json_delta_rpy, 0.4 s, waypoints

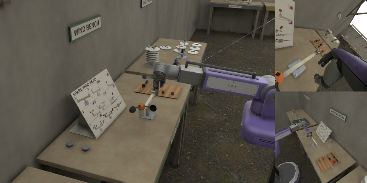R 657 20 221, -1 -11 -99, 34 -93 10, 32, tips 15 24 121, 23 71 123, 7 71 123, -9 31 78, -18 32 70. Base. Camera 218 1440 938, 33 -84 -44, -93 -38 2

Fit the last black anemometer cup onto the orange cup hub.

{"arm": {"position": {"x": 39.4, "y": -149.2, "z": -6.5}, "rotation": {"roll": -11.3, "pitch": -5.5, "yaw": 24.1}, "thumb": {"thumb_x": 0.1, "thumb_y": 0.0, "thumb_z": 0.0}, "index": {"index_x": 0.0, "index_y": -0.1, "index_z": 0.0}, "middle": {"middle_x": 0.0, "middle_y": 0.4, "middle_z": -0.5}, "ring": {"ring_x": 0.0, "ring_y": 0.0, "ring_z": -0.2}, "little": {"little_x": 0.1, "little_y": 0.1, "little_z": 0.3}}, "base": {"forward": 0.0, "left": -0.1, "turn_left": 0.0}}
